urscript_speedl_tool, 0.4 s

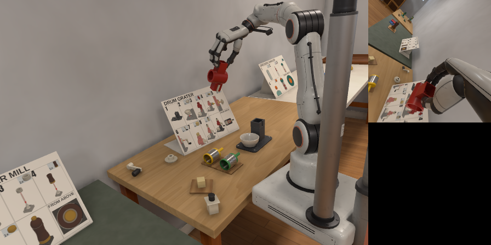R 155 232 1284, -39 91 14, -86 -30 -41, 37, tips 21 35 177, 34 93 178, 9 94 178, -14 60 79, -31 59 72. Base. Camera 1480, -4 37 93, 99 11 0

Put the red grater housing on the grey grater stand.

speedl(in_tool([0.087, -0.144, 0.054, 0.38, 0.41, -0.43]), a=5)
rq_move(213)
set_thumb([0.000, 0.000, 0.000])
set_index([0.000, 0.000, 0.000])
set_middle([0.000, 0.000, 0.000])
set_ring([0.000, 0.000, 0.000])
set_little([0.000, 0.000, 0.000])
set_base([0.000, 0.000, 0.000])
